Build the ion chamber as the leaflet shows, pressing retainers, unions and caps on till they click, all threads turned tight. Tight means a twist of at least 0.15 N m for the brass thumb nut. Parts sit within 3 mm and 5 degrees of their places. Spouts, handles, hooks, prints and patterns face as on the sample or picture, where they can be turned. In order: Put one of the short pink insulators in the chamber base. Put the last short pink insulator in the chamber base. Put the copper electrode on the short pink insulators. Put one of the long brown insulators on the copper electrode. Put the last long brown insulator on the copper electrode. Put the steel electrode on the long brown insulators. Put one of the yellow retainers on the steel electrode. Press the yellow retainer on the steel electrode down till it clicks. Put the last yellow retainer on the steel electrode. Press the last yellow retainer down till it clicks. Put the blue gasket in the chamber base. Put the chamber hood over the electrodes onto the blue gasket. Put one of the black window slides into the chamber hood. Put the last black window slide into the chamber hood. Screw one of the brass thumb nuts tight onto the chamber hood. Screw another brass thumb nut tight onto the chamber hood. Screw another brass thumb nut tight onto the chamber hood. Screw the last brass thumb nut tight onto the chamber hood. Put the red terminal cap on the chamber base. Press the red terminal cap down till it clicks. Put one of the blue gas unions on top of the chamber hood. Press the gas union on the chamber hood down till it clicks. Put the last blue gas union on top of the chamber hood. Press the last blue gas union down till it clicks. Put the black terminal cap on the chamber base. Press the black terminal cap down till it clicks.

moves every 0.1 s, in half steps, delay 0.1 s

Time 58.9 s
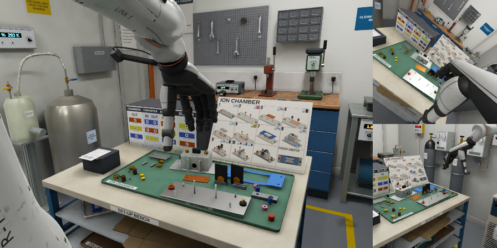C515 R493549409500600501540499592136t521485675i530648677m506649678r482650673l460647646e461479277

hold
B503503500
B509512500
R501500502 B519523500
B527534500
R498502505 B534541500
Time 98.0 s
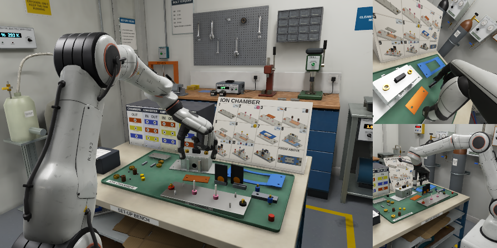C515 R505592479500600502600500490063t522509676i521624678m509562605r486557594l470555584e451501376

R495556513498524501500
R498546505500512500500
R498532501
R499514498
R501506497
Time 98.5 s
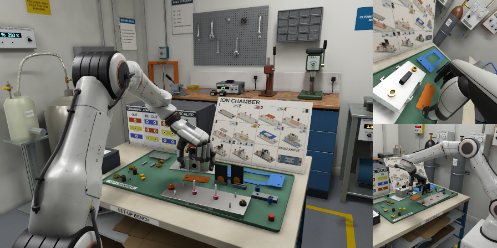C515 R504604482501600501597500474063t522509676i521624678m509562605r486557594l470555585e452509388

hold
R501500497
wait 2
R501506497
R501516497
R501526497
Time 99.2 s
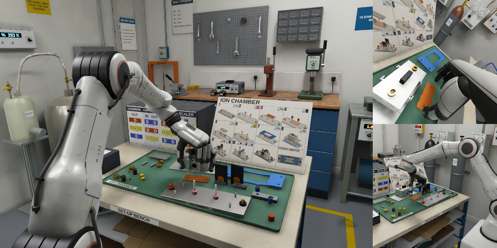C515 R504605482500600501597500474063t522509676i521624678m509562605r486557594l470555584e452509388

R501530497
R500526496
R501514497
R499504498
hold
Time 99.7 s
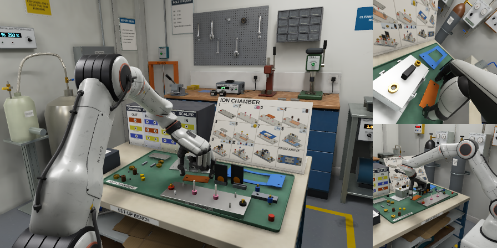C515 R504612482500600501597500474063t522509676i521624678m509562605r486557594l470555584e453511390

hold
R501498497
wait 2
R501502497
R501506497
R502508499
R502508499
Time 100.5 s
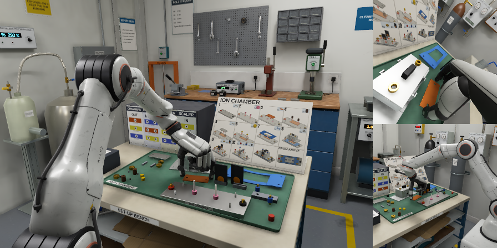C515 R504613482500600501597500474063t522509676i521624678m509562605r486557594l470555584e453511391

R501498497
hold
Ri501500500
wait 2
R499498498
Rt500503500i500497500
Rt500506500i500494500
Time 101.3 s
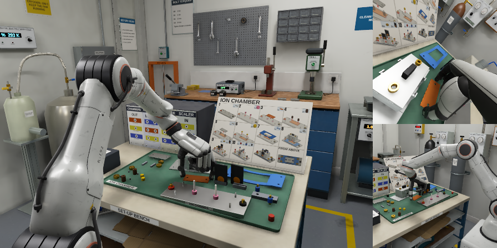C515 R504613482500600501597500474063t521509676i522624678m509562605r486557594l470555584e453511391

R499498498501498502500
R493498499t500501500i500498500
R484498498t500505500i500494500m500500499r500500498l501500499
R471498499t500508500i500490500m500499495r500500496l501501496
R461500499t500510500i500489500r500500496
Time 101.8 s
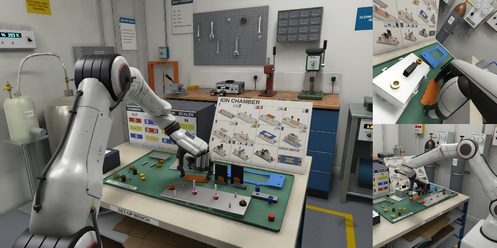C515 R502613482500600501597500475054t522515676i521619678m509562605r486557593l470555584e452511390

R450500499t500510500i501489500m500500495r500500496l501501496
R461500499t500509499i501489499m500500495r500500496l501501497
Rr500500496l501501497
Rt500509499m500500496r500501496l500501497
R501498497500500500500m500500496r500501496l500500497
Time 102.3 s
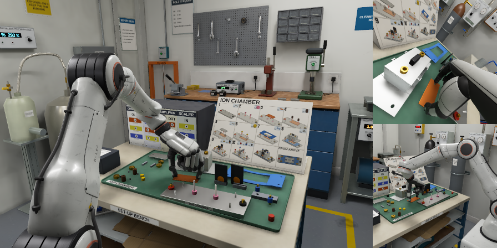C515 R494613482500600501597500475047t522519676i522614678m509561597r486557587l470557578e449510390

R497498497m500500496r499501496l500501497
R490498498m500500496r499501496l500501497
R480498499
R471498499t501510499m500502498r500502498l500501498
R461498499
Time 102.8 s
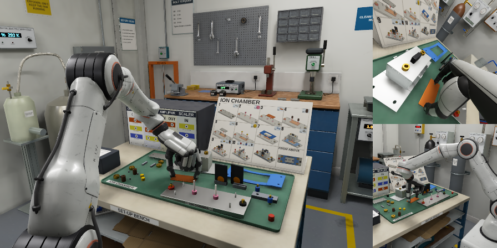C515 R491613482500600501597500475047t522519677i522614678m509562591r486558581l469559573e448510390

R454498498
R456498499t500510499m500501499r499502499
R462498498
R473498498
R480498498
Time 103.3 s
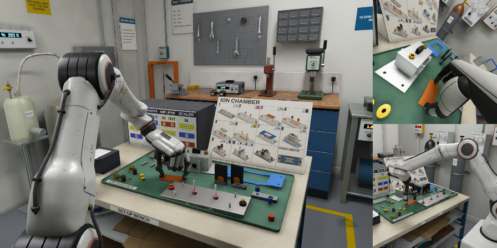C515 R479613482500600502597500475049t522519677i522614678m509564589r485561580l469559572e444510390

R488498498
hold
R499498498t500505500i500495500
Rt501500500i500500501
Rt500499500i500501500
R501498497t500498500i500502500
R501498497t500497500i500503500
Rt500496500i500504500
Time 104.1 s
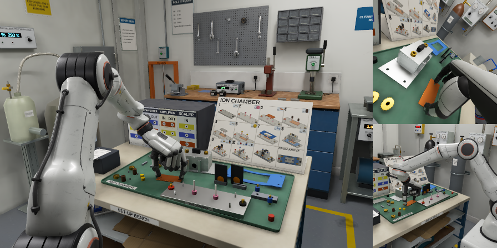C515 R477613483500600501597500475050t522518677i521615678m509564589r485561580l469559572e443510390

Rt499491500i500510500m500498507r500500504l500500503
Rt499490500i500513499m500497510r500499506l501497507
Ri500507500m500498511r501495507l500498505
R503498497m500500508r500497507l501497507
Ri500498500m500501506r500501505l501499506
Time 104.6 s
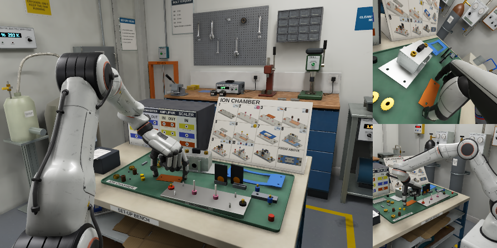C515 R477613483500600501597500475066t521507677i521628678m509561600r486557587l469557578e443510390

Rr500501505l501498504
Rr500500503l501500502
Rm500500501l501500501
R501496497r500499501
R501488497500494500500
R501482497500486500500
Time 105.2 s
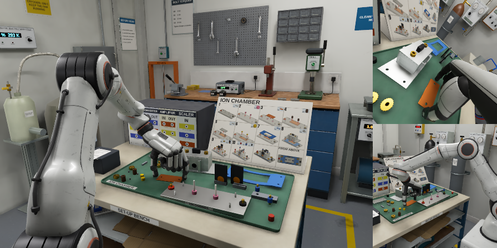C515 R477613482500600501597500475066t521506677i521626678m509562605r486558593l470556584e443509390

R501482497500476500500
R501484497500464500500t500504500i500496500
R501486497502456499500t500509500i500490500
R501488497502448499500t500512500i500487498
R501490497500446500500t500511498i500487492
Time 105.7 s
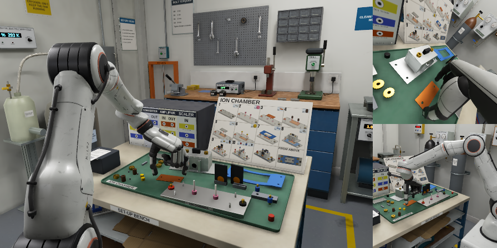C515 R477609482500600501600500502060t521510677i521621678m509562605r486557593l470556584e443504382

R501492497501446502500t500510493i500491490
R501492497503446501500t500510486i500495491
R501492497503448501500t501508485i501496491
R501492497502446499500t500503492i501497493
R501494497502446499500t502509491i501493495
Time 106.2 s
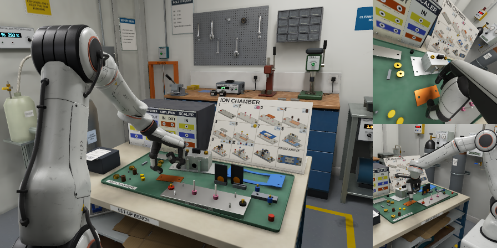C515 R477607483500600500586500551034t522529663i522605665m509562605r486557593l470556584e445498369

R501496497503450501500t501503494i501498495
R501496497503454501500t500499498i500501499
R501496497501460502500t499495502
R502496499501466502500
R502496499503470501500
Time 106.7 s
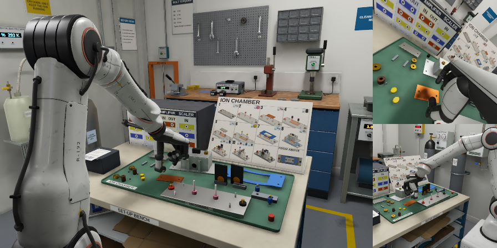C515 R477607482501600500554499584030t523531657i523603659m509562605r486557593l470556584e447495362

R501498497503474501500
R503498497501480502500
R502500499501486502500
R502500499501490502500
R502500499500494500500
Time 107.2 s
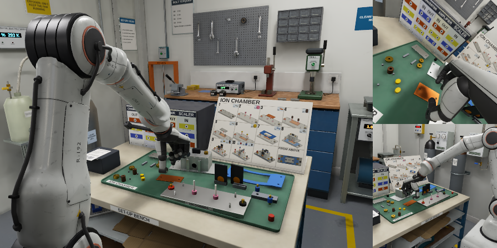C515 R477607483501600501534499594032t522530658i523603660m509562605r486557593l470556584e449495361

R501500497
R499500498
hold
hold
R499500498
R497510499503498501500
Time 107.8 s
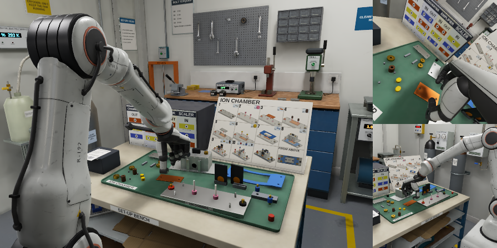C515 R478607483501600501532499595032t522530658i523603660m509562605r486557593l470556584e449495361

R495520498
R495532498
R496540500
R497536499
R499524498
